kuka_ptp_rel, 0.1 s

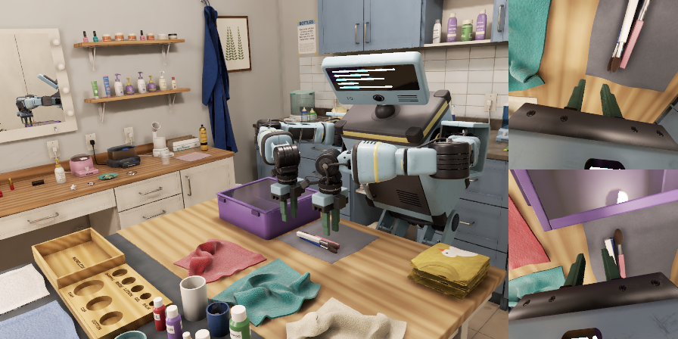R joints 130 23 -99 89 -81 85 -25, 541 -89 97, -1 0 -100, -100 0 1, 31. L joints 129 23 -97 90 98 -86 -24, 541 89 103, 1 0 -100, -100 0 -1, 29. Torso joints 367. Base. Camera 1397 817 619, -60 -75 -27, -77 64 -7

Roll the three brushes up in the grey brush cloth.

R: PTP_REL {A1 -0.98, A2 -0.07, A3 -0.46, A4 -0.06, A5 -0.88, A6 -0.87, A7 0.05}
L: PTP_REL {A1 -1.06, A2 -0.07, A3 -0.38, A4 0.09, A5 -0.97, A6 0.85, A7 0.20}
